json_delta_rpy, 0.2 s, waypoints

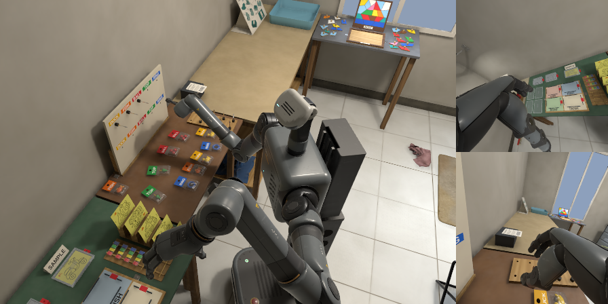R 399 -687 955, 17 -49 -86, -68 -68 26, 45, tips 16 16 124, 26 78 124, 6 78 124, -15 78 121. L 467 387 1355, 0 0 -100, -100 0 0, 96, tips 17 13 122, 29 -106 123, 6 -107 125, -18 -107 121. Base. Camera 414 778 2098, -11 -69 -71, -99 15 1

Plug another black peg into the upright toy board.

{"right": {"position": {"x": -34.8, "y": -24.4, "z": -24.6}, "rotation": {"roll": 12.7, "pitch": 7.0, "yaw": 1.3}, "thumb": {"thumb_x": -0.1, "thumb_y": -0.5, "thumb_z": -0.2}, "index": {"index_x": 0.3, "index_y": -0.2, "index_z": 0.0}, "ring": {"ring_x": 0.1, "ring_y": 0.2, "ring_z": 0.0}}, "left": {"position": {"x": -0.2, "y": -0.2, "z": 0.1}}, "base": {"forward": -0.1, "left": 0.0, "turn_left": 0.0}}
